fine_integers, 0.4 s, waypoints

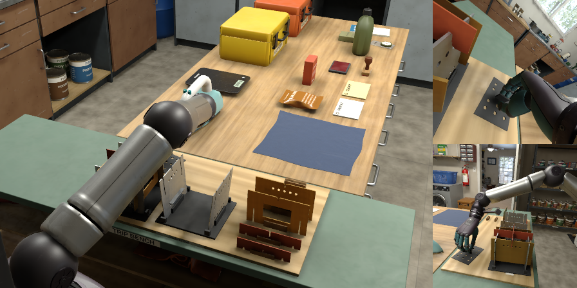R 682 179 36, 1 11 -99, 11 99 11, 13, tips 15 31 124, 21 58 125, 4 60 125, -12 60 122, -28 62 109. Base. Camera -379 -576 886, 75 40 -53, 49 -87 2
68170,17863,3629,1707,31305,1684,1310,1523,3111,12395,2059,5835,12483,384,6008,12517,-1243,6028,12161,-2783,6226,10895,0,0,0

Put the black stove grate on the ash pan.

68184,17904,3479,1703,31286,1681,245,1530,3614,12397,2060,5314,12525,383,5222,12526,-1243,5230,12165,-2791,5424,10896,-4,-5,0
